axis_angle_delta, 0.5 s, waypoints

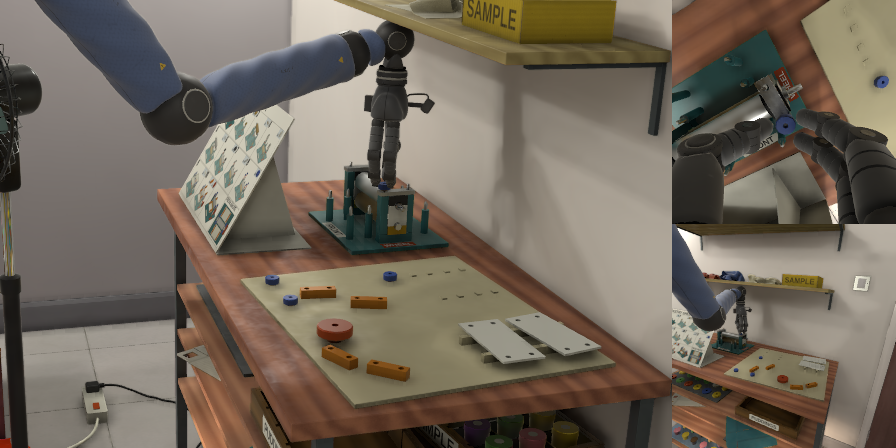R 831 -576 911, -6 -2 -100, -95 -32 6, 25, tips 0 -25 176, 15 23 178, -15 23 178. Base. Camera -1007 -1558 1464, 82 49 -30, 52 -85 4

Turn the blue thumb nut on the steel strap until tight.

position: -0.2 0.3 0.0; rotation: 0.00 0.00 1.00 60.0; gripper: 2.5; thumb: 0.0 0.0 0.0; index: 0.0 0.0 0.0; middle: 0.0 -0.1 0.0
base: 0.0 0.0 0.0
